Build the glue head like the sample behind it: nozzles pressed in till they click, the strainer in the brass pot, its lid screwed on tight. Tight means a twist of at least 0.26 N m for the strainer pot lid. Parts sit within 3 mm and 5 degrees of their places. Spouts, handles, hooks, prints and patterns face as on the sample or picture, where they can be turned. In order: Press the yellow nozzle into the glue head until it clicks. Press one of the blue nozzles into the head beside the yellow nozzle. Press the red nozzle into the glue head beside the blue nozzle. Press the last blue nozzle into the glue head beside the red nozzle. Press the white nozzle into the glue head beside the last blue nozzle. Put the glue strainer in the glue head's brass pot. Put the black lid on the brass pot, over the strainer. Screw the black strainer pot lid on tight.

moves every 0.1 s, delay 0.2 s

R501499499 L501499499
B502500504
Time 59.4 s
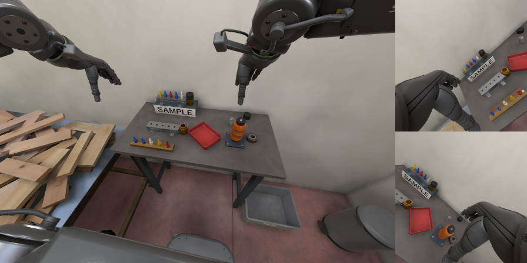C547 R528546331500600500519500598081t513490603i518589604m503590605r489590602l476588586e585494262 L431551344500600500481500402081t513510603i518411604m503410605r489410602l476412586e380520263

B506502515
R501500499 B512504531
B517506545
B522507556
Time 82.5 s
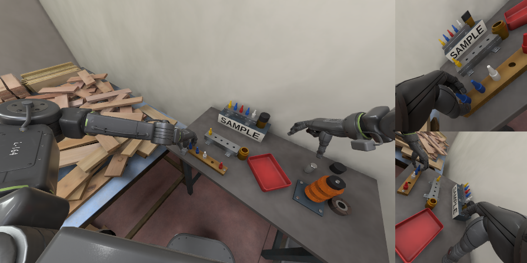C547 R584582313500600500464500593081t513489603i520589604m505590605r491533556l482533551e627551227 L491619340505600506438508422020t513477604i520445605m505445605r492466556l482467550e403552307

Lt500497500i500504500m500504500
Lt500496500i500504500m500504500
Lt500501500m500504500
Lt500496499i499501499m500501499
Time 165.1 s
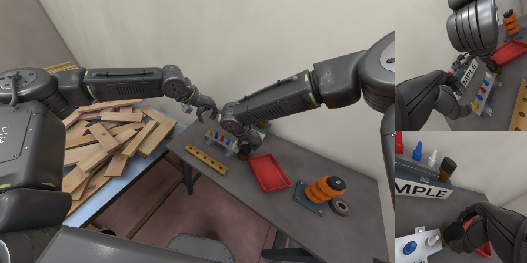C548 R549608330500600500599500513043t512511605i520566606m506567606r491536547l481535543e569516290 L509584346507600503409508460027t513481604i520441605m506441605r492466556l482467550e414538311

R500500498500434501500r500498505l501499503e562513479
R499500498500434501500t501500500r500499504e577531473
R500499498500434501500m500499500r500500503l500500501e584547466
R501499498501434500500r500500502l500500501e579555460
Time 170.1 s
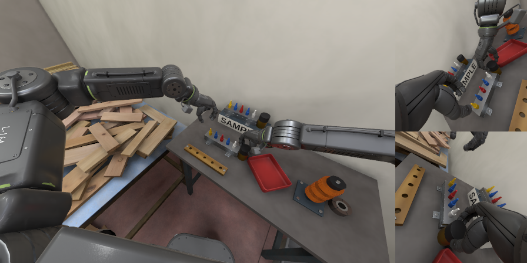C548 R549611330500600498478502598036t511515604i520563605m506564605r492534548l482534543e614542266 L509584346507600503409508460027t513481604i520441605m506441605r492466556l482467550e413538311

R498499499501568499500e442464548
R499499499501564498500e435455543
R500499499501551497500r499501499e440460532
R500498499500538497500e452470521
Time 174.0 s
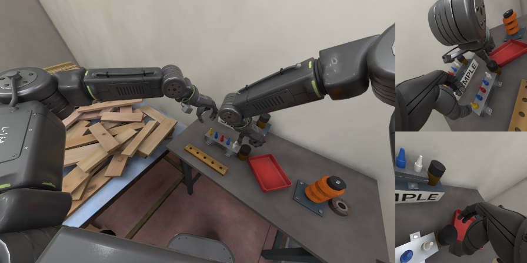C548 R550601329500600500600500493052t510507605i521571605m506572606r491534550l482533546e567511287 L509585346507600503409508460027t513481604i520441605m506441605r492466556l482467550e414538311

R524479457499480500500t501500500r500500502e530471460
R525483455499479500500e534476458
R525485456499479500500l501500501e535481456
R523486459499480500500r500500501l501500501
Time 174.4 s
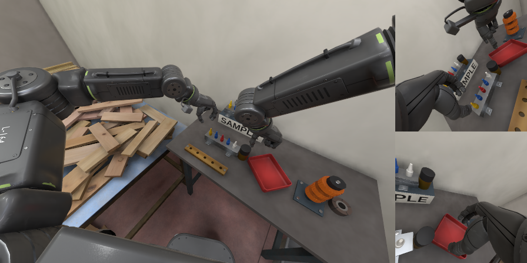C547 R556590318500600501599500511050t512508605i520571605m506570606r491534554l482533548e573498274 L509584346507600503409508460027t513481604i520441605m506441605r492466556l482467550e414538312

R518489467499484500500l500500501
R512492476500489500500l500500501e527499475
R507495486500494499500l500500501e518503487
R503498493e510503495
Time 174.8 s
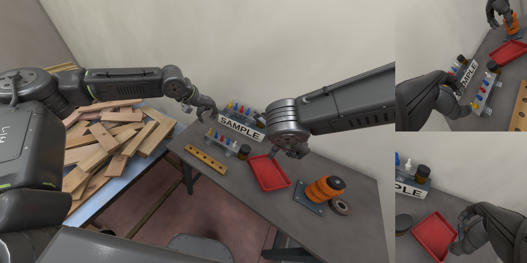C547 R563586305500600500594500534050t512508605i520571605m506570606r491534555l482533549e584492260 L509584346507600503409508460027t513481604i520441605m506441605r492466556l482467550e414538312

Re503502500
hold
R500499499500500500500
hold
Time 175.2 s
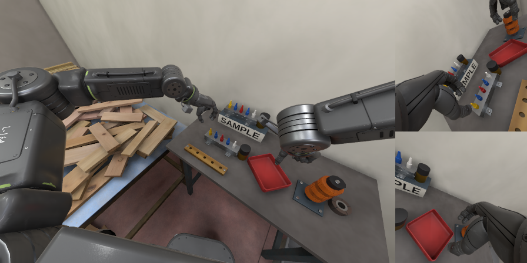C547 R565585302500600500592500539050t512508605i520571605m506570606r491534556l482533550e588493256 L509584347507600503409508460027t513481604i520441605m506441605r492466556l482467550e414538312

hold
hold
hold
hold
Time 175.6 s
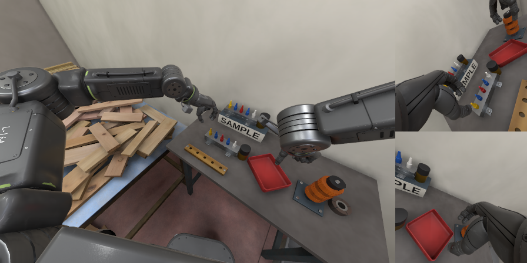C547 R565585302500600500592500539050t512508605i520571605m506570606r491534556l482533550e589493256 L509584346507600503409508460027t513481604i520441605m506441605r492466556l482467550e414538312

hold
hold
hold
hold
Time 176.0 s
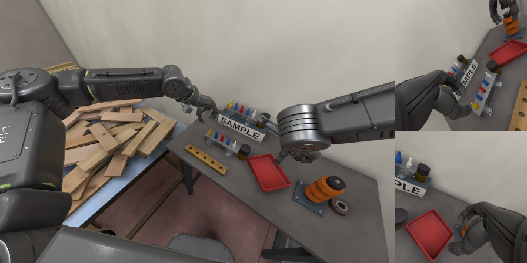C547 R565585302500600500592500539050t512508605i520571605m506570606r491534556l482533550e589493256 L509584346507600503409508460027t513481604i520441605m506441605r492466556l482467550e414538312

hold
hold
hold
hold
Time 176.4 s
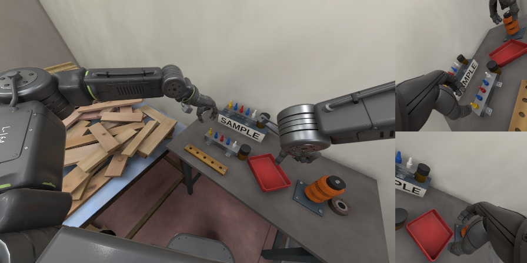C547 R565585302500600500592500539050t512508605i520571605m506570606r491534556l482533550e589493256 L509584346507600503409508460027t513481604i520441605m506441605r492466556l482467550e414538312

done
